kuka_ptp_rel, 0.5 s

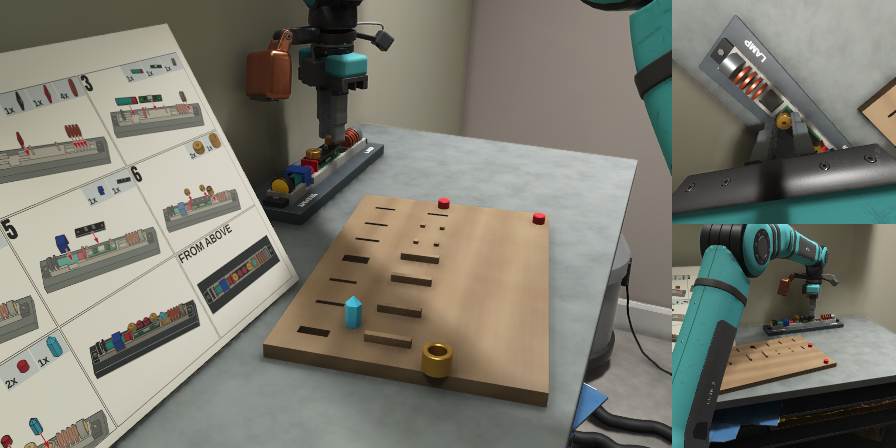R joints 25 30 72 0 78 -102, 867 -376 69, 0 0 -100, -98 22 0, 20. Camera 218 395 358, 58 -71 -40, -77 -64 1

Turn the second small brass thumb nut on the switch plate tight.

PTP_REL {A1 0.00, A2 0.04, A3 -0.06, A4 0.01, A5 0.11, A6 -0.23}
GRIP(35.3)
